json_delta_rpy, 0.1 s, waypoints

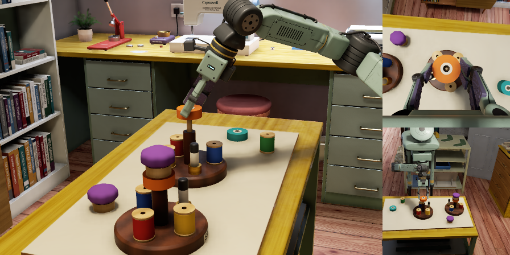R 806 -74 186, 50 -1 -87, -4 -100 0, 59. Base. Camera 562 1062 537, 20 -92 -33, -98 -20 -2

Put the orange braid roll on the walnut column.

{"arm": {"position": {"x": 0.0, "y": 0.0, "z": -8.0}, "rotation": {"roll": -0.8, "pitch": -0.3, "yaw": -0.3}, "grip": 0.46}, "base": {"forward": 0.6, "left": 0.0, "turn_left": 0.0}}
